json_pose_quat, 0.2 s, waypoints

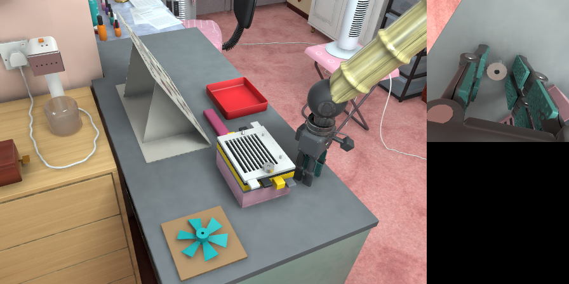R 626 -272 18, 1 0 -100, -7 100 0, 34. Base. Camera 331 394 705, 52 -55 -65, -71 -70 2
{"arm": {"position": [0.626, -0.272, 0.018], "rotation": [0.003, -0.033, 0.999, 0.000], "gripper": 0.034}, "base": [0.000, 0.000, 0.000]}

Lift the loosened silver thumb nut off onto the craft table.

{"arm": {"position": [0.626, -0.273, 0.016]}}
